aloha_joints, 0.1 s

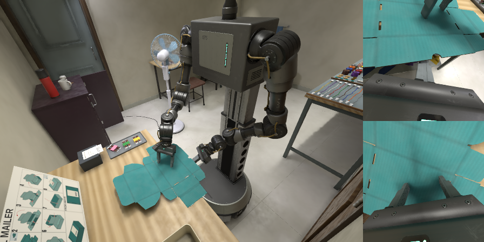R joints 13 2 -36 81 -20 -69 25, 472 -21 818, 29 18 -94, 54 -84 0, 76. L joints -16 9 -50 84 28 -13 6, 326 42 773, 75 -30 -59, -37 -93 0, 0. Torso joints 929. Base. Camera 690 583 1584, -41 -69 -60, -83 56 -8
[-0.278, 0.154, -0.872, 1.462, 0.484, -0.219, 0.099, 0.00, 0.220, 0.031, -0.634, 1.408, -0.358, -1.198, 0.435, 0.69, 0.929, 0.000, 0.000, 0.000]

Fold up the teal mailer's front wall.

[-0.277, 0.154, -0.872, 1.462, 0.483, -0.220, 0.100, 0.00, 0.224, 0.033, -0.647, 1.384, -0.345, -1.175, 0.433, 0.69, 0.929, 0.000, 0.000, 0.000]
